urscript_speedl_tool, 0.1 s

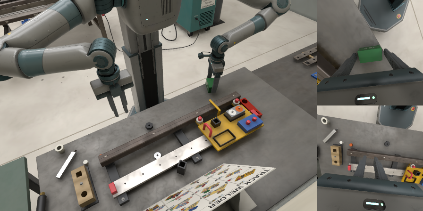R -175 577 478, 0 100 0, 89 0 46, 28. L 267 802 848, -1 100 0, -6 0 100, 102. Base. Camera 835, -4 76 65, 100 5 0

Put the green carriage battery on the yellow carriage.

speedl(in_tool([0.000, 0.000, 0.000, 0.00, 0.00, 0.00]), a=5) # right
rq_move(200) # right
speedl(in_tool([-0.003, -0.001, 0.004, 0.00, 0.00, 0.00]), a=5) # left
rq_move(131) # left
set_base([0.000, 0.000, 0.00])
